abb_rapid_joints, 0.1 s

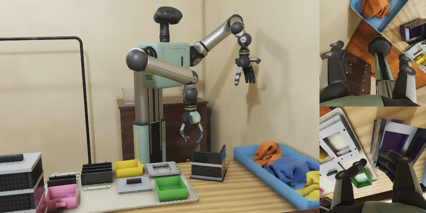R joints 91 45 -111 119 -70 -10 122, 435 -202 185, 3 2 -100, 77 64 4, 29, tips 0 -24 145, 23 22 147, 0 22 147, -23 22 147. L joints 138 36 -125 114 -71 33 -108, 482 203 445, 0 0 -100, 0 -100 0, 126, tips 0 76 145, 23 -74 147, 0 -74 147, -23 -74 147. Torso joints 840. Base. Camera 1373 -1314 607, -71 68 -17, 69 72 -3
T_ROB_R: MoveAbsJ [91.1,45.0,-111.0,118.7,-69.9,-10.4,122.1], vmax, fine, tool0;
T_ROB_R: g_MoveTo 28.6;
T_ROB_R: Set_thumb [0.0,-23.9,145.1];
T_ROB_R: Set_index [23.0,22.3,146.9];
T_ROB_R: Set_middle [0.0,22.4,147.0];
T_ROB_R: Set_ring [-23.0,22.3,146.7];
T_ROB_L: MoveAbsJ [138.2,35.7,-125.3,113.8,-71.1,32.8,-108.4], vmax, fine, tool0;
T_ROB_L: g_MoveTo 126.1;
T_ROB_L: Set_thumb [0.0,75.7,144.9];
T_ROB_L: Set_index [23.0,-74.0,146.6];
T_ROB_L: Set_middle [0.0,-74.0,146.6];
T_ROB_L: Set_ring [-23.0,-74.0,146.6];
Set_torso [839.8];
Set_base [0.0,0.0,0.0];

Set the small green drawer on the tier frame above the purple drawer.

T_ROB_R: MoveAbsJ [92.7,47.6,-111.5,119.1,-70.5,-8.9,110.5], vmax, fine, tool0;
T_ROB_R: g_MoveTo 28.4;
T_ROB_R: Set_thumb [0.0,-23.8,145.5];
T_ROB_R: Set_index [23.0,22.4,146.9];
T_ROB_R: Set_middle [0.0,22.5,146.9];
T_ROB_R: Set_ring [-23.0,22.1,146.6];
Set_base [-0.1,-0.1,0.0];
